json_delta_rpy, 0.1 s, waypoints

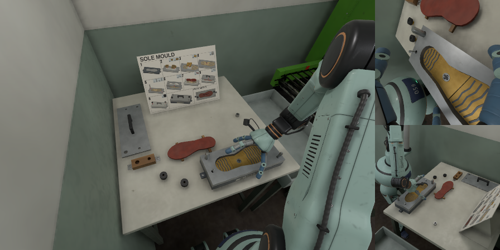R 302 -122 922, -1 70 -71, 0 -71 -70, 142, tips 0 -98 136, 90 49 133, -90 49 133. Base. Head -19 50. Camera 45 185 1526, 61 -21 -76, -32 -95 0

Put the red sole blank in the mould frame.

{"arm": {"position": {"x": 0.3, "y": 0.9, "z": 2.0}, "rotation": {"roll": -0.1, "pitch": -0.1, "yaw": 0.0}, "thumb": {"thumb_x": 0.0, "thumb_y": -4.8, "thumb_z": -2.9}, "index": {"index_x": 0.0, "index_y": 3.0, "index_z": -1.0}, "middle": {"middle_x": 0.0, "middle_y": 3.0, "middle_z": -1.0}}, "base": {"forward": -0.7, "left": -0.3, "turn_left": 0.0}, "head": {"pan": 0.0, "tilt": -0.2}}
